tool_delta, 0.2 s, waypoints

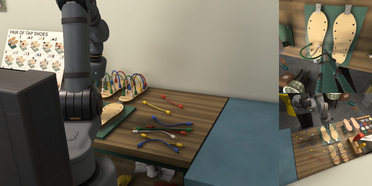R -227 523 1149, -23 97 13, 91 17 38, 13. Base. Camera 598, -2 39 92, 100 6 0

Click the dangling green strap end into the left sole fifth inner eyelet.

R503485504519522502487 B500500500
